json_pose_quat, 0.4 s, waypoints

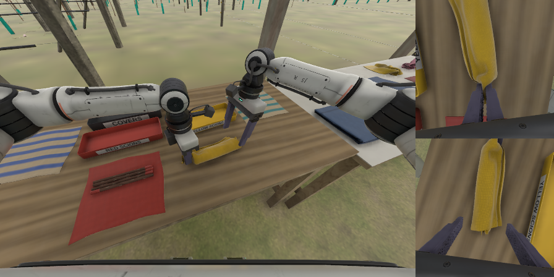R 522 -103 73, -8 14 -99, 88 48 0, 95. L 423 74 42, 0 0 -100, -88 -48 0, 7. Base. Head 0 49. Camera 148 0 471, 66 0 -75, 0 -100 0
{"right": {"position": [0.522, -0.103, 0.073], "rotation": [0.067, -0.509, -0.857, -0.039], "gripper": 0.095}, "left": {"position": [0.423, 0.074, 0.042], "rotation": [0.000, -0.861, 0.509, -0.001], "gripper": 0.007}, "base": [0.000, 0.000, 0.000], "head": [0.000, 0.851]}

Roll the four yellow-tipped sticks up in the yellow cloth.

{"right": {"position": [0.507, -0.073, 0.064], "rotation": [0.088, -0.508, -0.855, -0.052]}, "left": {"position": [0.424, 0.072, 0.057], "gripper": 0.004}, "head": [0.002, 0.851]}
